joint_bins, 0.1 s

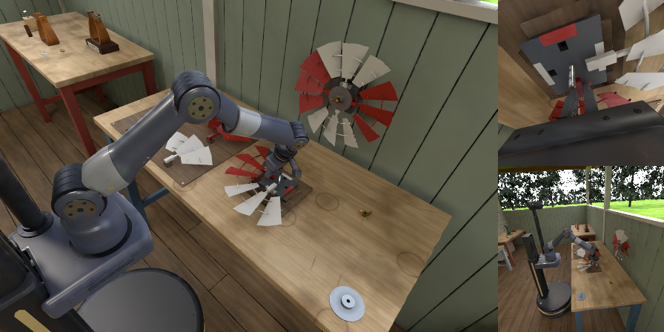R joints 24 60 56 19 72 -121, 603 -161 51, 1 34 -94, -100 0 -1, 13. Torso joints 525. Base. Camera -10 -612 779, 55 49 -68, 70 -71 4

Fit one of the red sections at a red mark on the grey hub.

128 128 128 128 128 128 0 128 128 128 128
